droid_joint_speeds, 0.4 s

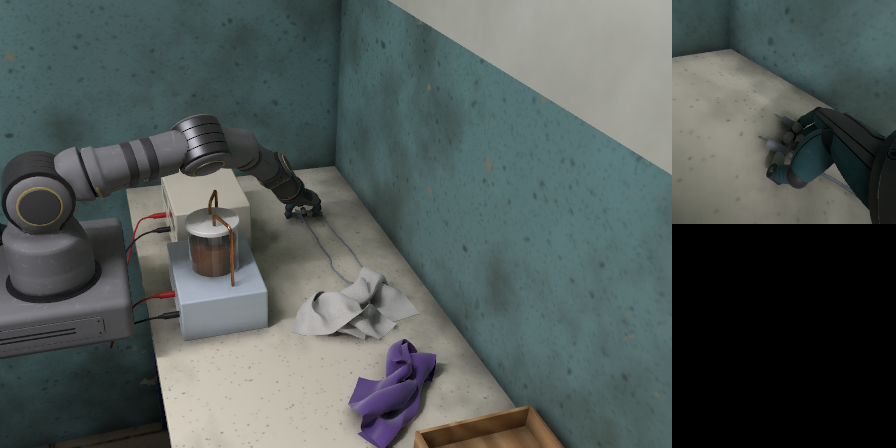R joints -4 77 44 68 88 -22 -91, 576 341 2, -10 38 -92, 99 9 -7, 8, tips 14 24 90, 15 54 91, 5 37 61. Torso joints 582. Base. Camera 178 -1083 836, 28 82 -50, 95 -30 4

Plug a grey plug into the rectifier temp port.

[0.00, 0.01, 0.00, -0.01, 0.00, 0.00, 0.00, 0.94, 0.000, 0.011, -0.001, 0.000, -0.010, 0.001, 0.000, 0.000, 0.000, 0.000, 0.000, 0.000, 0.000]
